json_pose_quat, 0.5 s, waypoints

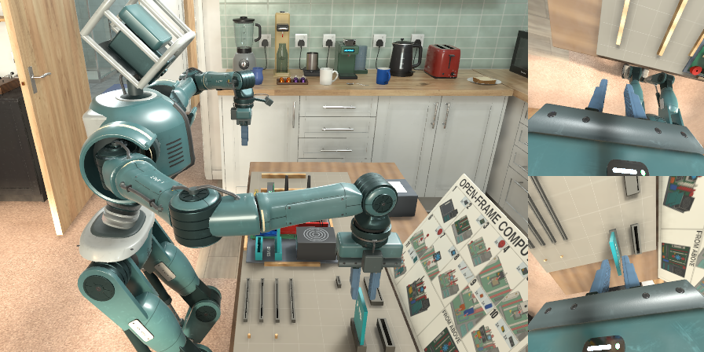R 553 -424 135, 0 0 -100, 100 0 0, 22. L 284 327 163, 0 0 -100, 0 -100 0, 31. Base. Camera 376 -1080 683, -2 91 -42, 100 2 0
{"right": {"position": [0.553, -0.424, 0.135], "rotation": [0.002, 0.707, 0.708, 0.000], "gripper": 0.022}, "left": {"position": [0.284, 0.327, 0.163], "rotation": [0.001, 1.000, 0.000, 0.001], "gripper": 0.031}, "base": [0.000, 0.000, 0.000]}

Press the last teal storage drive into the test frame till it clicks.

{"right": {"position": [0.553, -0.423, 0.101]}, "left": {"position": [0.284, 0.327, 0.164], "rotation": [0.002, 1.000, 0.000, 0.000]}}
